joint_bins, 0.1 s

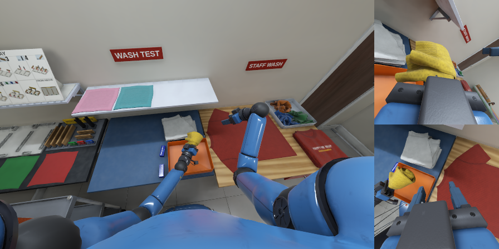R joints 23 20 108 31 -105 -43, 583 -314 1162, 47 33 -82, 56 -83 -1, 61. L joints -37 3 71 -155 -15 -168, 551 -114 1016, 86 -52 -4, -40 -70 59, 7. Torso joints 842. Base. Head -6 52. Camera 105 -8 1761, 61 -7 -79, -11 -99 0

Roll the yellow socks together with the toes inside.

119 125 132 116 130 143 183 128 128 128 128 128 128 0 128 128 128 128 128 128
